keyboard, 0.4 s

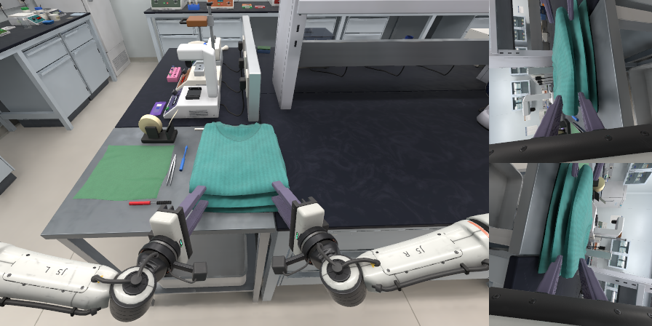R 88 456 347, -28 30 91, -4 -95 30, 36. L -113 456 332, 24 29 93, 5 95 -31, 35. Base. Head 0 45. Camera 1375, 0 70 71, 100 0 0

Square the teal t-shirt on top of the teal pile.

R> r2 s3 L> r2 s2
